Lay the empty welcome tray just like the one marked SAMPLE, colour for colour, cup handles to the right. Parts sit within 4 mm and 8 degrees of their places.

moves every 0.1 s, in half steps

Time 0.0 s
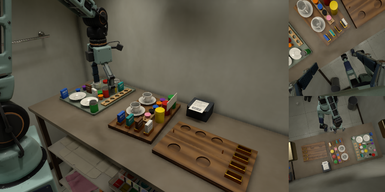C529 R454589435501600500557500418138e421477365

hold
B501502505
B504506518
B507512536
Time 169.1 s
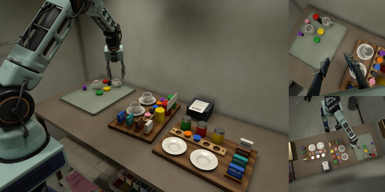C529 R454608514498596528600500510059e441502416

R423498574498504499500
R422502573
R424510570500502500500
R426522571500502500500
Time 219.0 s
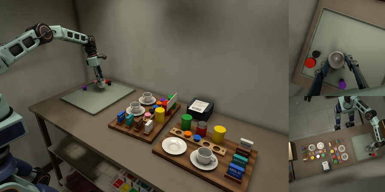C529 R422639561518598499498500400055e374544485

B500469500
B500471500
B500476500
B500483500
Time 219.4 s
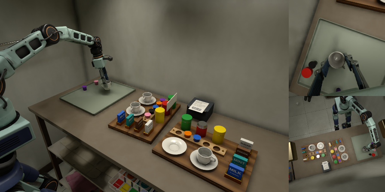C529 R432639554518598499498500400055e384544477

B500490500
hold
hold
hold
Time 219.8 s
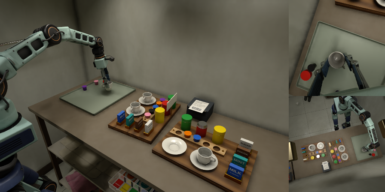C529 R434639552518598499498500400055e386544476

hold
hold
R500488500
R501474498
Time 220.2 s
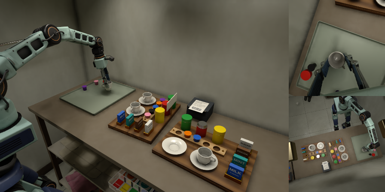C529 R434638552518598499498500400055e386543476

R505454491500496500500
R512442479500490500500
R527436458500482500500
R541444435499474502500
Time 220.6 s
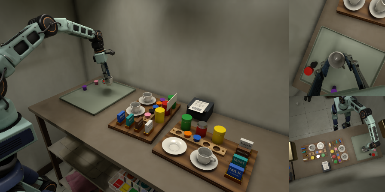C529 R437626548519598501506500400055e386530472

R551460423499468502500
R555474418500466500500
R554486415498466499500
R556492416497466500500
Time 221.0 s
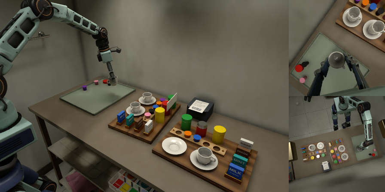C529 R449620530518598506530500405055e391513460

R556496416497464500500
R557498415499464502500
R556500416500464500500
R556500419500464500500
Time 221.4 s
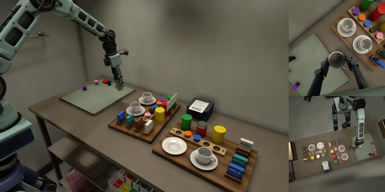C529 R461620512515598509555499416055e400504448

R555500418499466502500
R556498416499466502500
R557498415500464500500
R556498416500464500500
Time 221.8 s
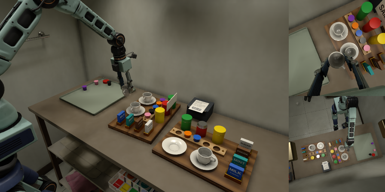C529 R473620493512598513575499434055e410500436

R556500416500464500500
R556500419500464500500
R559500416500464500500
R556500419500466500500
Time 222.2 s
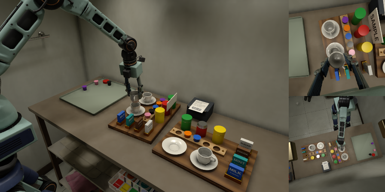C529 R485620475508599515590500456055e420500423

R555500418500466500500
R557500415498464499500
R557500415498464499500
R556498416500464500500
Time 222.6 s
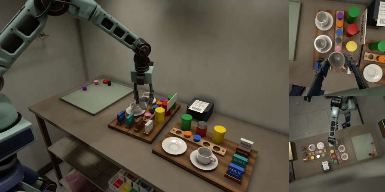C529 R497620457504599516598499481055e429503411

R556498416500464500500
R557500418500464500500
R556502416500464500500
R556504419501466498500
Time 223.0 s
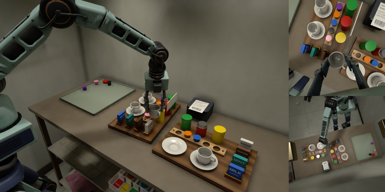C529 R509620438498599517600500509055e437510399

R557508415500466497500
R556514416500466500500
R557524418500466500500
R554538422500466500500
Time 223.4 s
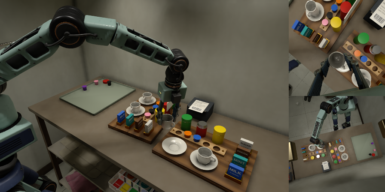C529 R522623420494599516594500534055e445523391

R541550441500474497500
R530556460500482497500
R518546478
R506532492498498499500
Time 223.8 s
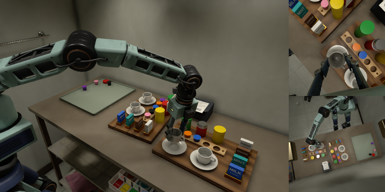C529 R528633410492599515588500547055e451537387

R501514498
hold
hold
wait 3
R499500502
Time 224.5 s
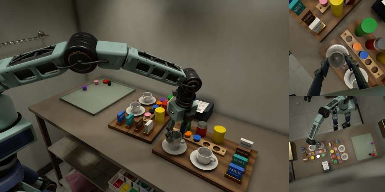C529 R528636410492599514588500547055e451537388

hold
R499500502
hold
hold
R499506502
